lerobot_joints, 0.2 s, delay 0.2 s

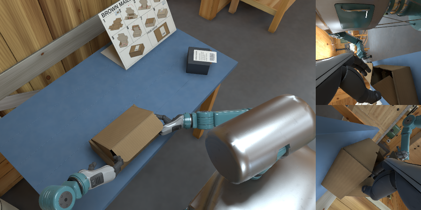R joints 20 43 -43 125 -2 -14 -48, 499 -91 920, 99 13 -6, -13 99 0, 0, tips 14 39 122, 22 51 124, 4 53 124. L joints 37 45 -10 117 103 -83 -101, 455 175 993, 57 -49 -66, 63 78 -3, 56, tips 15 -11 124, 21 -82 125, 4 -82 126. Torso joints 259. Base. Camera 119 324 1823, 36 -44 -82, -74 -67 3
{"right_j1.pos": 19.7, "right_j2.pos": 43.2, "right_j3.pos": -42.6, "right_j4.pos": 124.7, "right_j5.pos": -1.6, "right_j6.pos": -13.9, "right_j7.pos": -48.4, "right_grip.pos": 0, "right_thumb_x.pos": 14.3, "right_thumb_y.pos": 39.2, "right_thumb_z.pos": 122.3, "right_index_x.pos": 21.6, "right_index_y.pos": 51.3, "right_index_z.pos": 123.6, "right_middle_x.pos": 3.8, "right_middle_y.pos": 53.4, "right_middle_z.pos": 124.4, "left_j1.pos": 37.1, "left_j2.pos": 44.5, "left_j3.pos": -10.2, "left_j4.pos": 116.7, "left_j5.pos": 103.1, "left_j6.pos": -82.7, "left_j7.pos": -100.8, "left_grip.pos": 58, "left_thumb_x.pos": 15.2, "left_thumb_y.pos": -11.2, "left_thumb_z.pos": 124.1, "left_index_x.pos": 20.9, "left_index_y.pos": -81.9, "left_index_z.pos": 125.3, "left_middle_x.pos": 3.8, "left_middle_y.pos": -82.1, "left_middle_z.pos": 125.6, "t1.pos": 258.8, "forward.pos": 0.0, "left.pos": 0.0, "turn_left.pos": 0.0}

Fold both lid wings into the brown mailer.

{"right_j1.pos": 19.8, "right_j2.pos": 43.3, "right_j3.pos": -42.9, "right_j4.pos": 124.6, "right_j5.pos": -1.4, "right_j6.pos": -13.9, "right_j7.pos": -48.4, "right_grip.pos": 0, "right_thumb_x.pos": 17.2, "right_thumb_y.pos": 53.8, "right_thumb_z.pos": 117.0, "right_index_x.pos": 20.0, "right_index_y.pos": 39.9, "right_index_z.pos": 118.1, "right_middle_x.pos": 4.1, "right_middle_y.pos": 51.5, "right_middle_z.pos": 123.8, "left_j1.pos": 51.8, "left_j2.pos": 38.5, "left_j3.pos": -18.5, "left_j4.pos": 105.8, "left_j5.pos": 109.8, "left_j6.pos": -96.1, "left_j7.pos": -109.7, "left_grip.pos": 57, "left_thumb_x.pos": 15.3, "left_thumb_y.pos": -11.3, "left_thumb_z.pos": 124.1, "left_index_x.pos": 20.6, "left_index_y.pos": -82.0, "left_index_z.pos": 125.5, "left_middle_x.pos": 3.8, "left_middle_y.pos": -82.1, "left_middle_z.pos": 125.5, "t1.pos": 258.7, "forward.pos": 0.1, "left.pos": 0.0, "turn_left.pos": 0.0}
